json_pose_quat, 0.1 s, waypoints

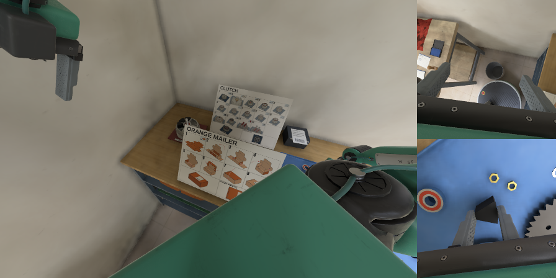R 96 -686 37, -1 0 -100, -94 -33 1, 33. L 379 98 589, 10 59 -80, 64 -66 -40, 110. Base. Head -30 49. Camera 120 -42 685, 57 -33 -75, -50 -87 0
{"right": {"position": [0.096, -0.686, 0.037], "rotation": [0.002, 0.816, -0.578, -0.002], "gripper": 0.033}, "left": {"position": [0.379, 0.098, 0.589], "rotation": [0.274, -0.897, -0.312, -0.150], "gripper": 0.110}, "base": [0.000, 0.000, 0.000], "head": [-0.520, 0.851]}

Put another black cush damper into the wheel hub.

{"right": {"position": [0.096, -0.686, 0.047], "rotation": [0.002, 0.816, -0.577, -0.001], "gripper": 0.026}, "left": {"position": [0.378, 0.098, 0.589]}, "head": [-0.518, 0.851]}
